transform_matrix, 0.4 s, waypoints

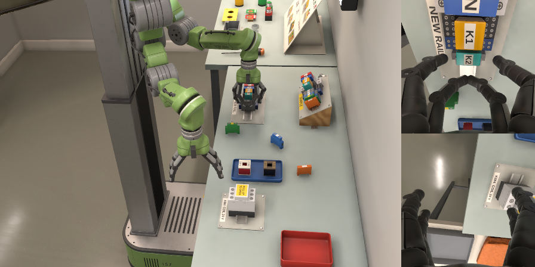R 240 -493 146, 0 0 -100, 98 19 0, 126, tips 18 -74 147, 18 74 147, -18 74 147, -18 -74 147. L 356 20 54, -1 -14 -99, 100 2 -1, 67, tips 19 44 146, 18 -38 148, -18 -5 145, -18 5 146. Base. Camera 487 -1551 1142, -16 77 -62, 99 15 -7
right matrix: -0.190 0.982 -0.001 0.240 0.982 0.190 0.003 -0.493 0.003 -0.001 -1.000 0.146; gripper: 0.126; thumb: 0.018 -0.074 0.147; index: 0.018 0.074 0.147; middle: -0.018 0.074 0.147; ring: -0.018 -0.074 0.147
left matrix: -0.026 1.000 -0.011 0.356 0.990 0.024 -0.139 0.020 -0.139 -0.015 -0.990 0.054; gripper: 0.067; thumb: 0.019 0.044 0.146; index: 0.018 -0.038 0.148; middle: -0.018 -0.005 0.145; ring: -0.018 0.005 0.146
base: 0.000 0.000 0.000

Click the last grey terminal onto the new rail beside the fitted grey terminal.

right matrix: -0.190 0.982 -0.002 0.240 0.982 0.190 0.003 -0.493 0.003 -0.001 -1.000 0.145
left matrix: -0.027 1.000 -0.013 0.356 0.990 0.025 -0.138 0.020 -0.138 -0.016 -0.990 0.054; gripper: 0.063; thumb: 0.019 0.040 0.146; index: 0.018 -0.040 0.147; middle: -0.018 0.033 0.116; ring: -0.018 -0.033 0.116
